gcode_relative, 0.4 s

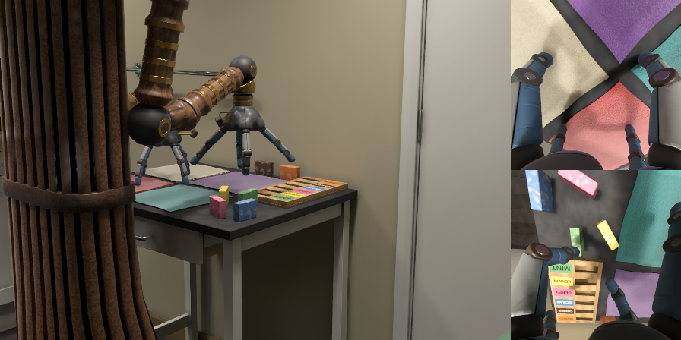R 390 -148 934, 0 0 -100, 65 76 0, 77, tips 0 -54 179, 146 0 158, 0 42 179, -146 0 158. L 428 253 843, 0 0 -100, 0 -100 0, 195, tips 0 110 179, 110 0 179, 0 -110 179, -110 0 179. Base. Camera -1085 -1470 1327, 74 64 -20, 65 -76 0

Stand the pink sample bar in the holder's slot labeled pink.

T1 G91 G1 X-26.1 Y-8.0 Z-1.4 A0.1 B-0.1 C-11.3 S47.8
T1 M100 (thumb) 0.0 14.6 -0.7
T1 M100 (middle) 0.0 -4.8 -0.1
